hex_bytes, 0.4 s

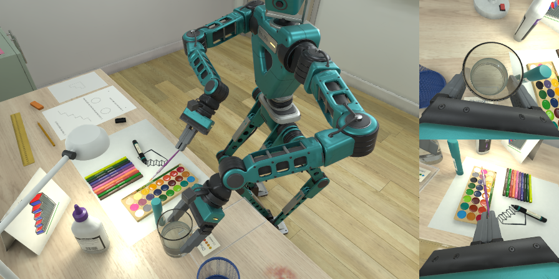R -91 661 686, -54 67 -50, -82 -29 49, 3. L -72 672 390, -60 74 -28, -42 0 91, 81. Camera 751, 0 68 74, 100 0 0

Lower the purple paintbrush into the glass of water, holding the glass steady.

91482B75186A88B45CF2F5A899D5E4715800914498
